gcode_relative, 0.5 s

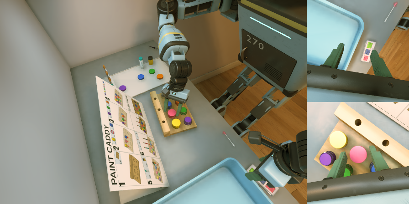R 542 -20 57, 32 25 -91, 62 -78 0, 51. L 458 338 169, 2 -14 -99, -98 -20 1, 60. Base. Camera 748 329 683, -20 -56 -80, -90 43 -8

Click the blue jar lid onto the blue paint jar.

T1 G91 G1 X6.8 Y-73.0 Z51.2 A-2.0 B2.3 C-21.8 S51.4
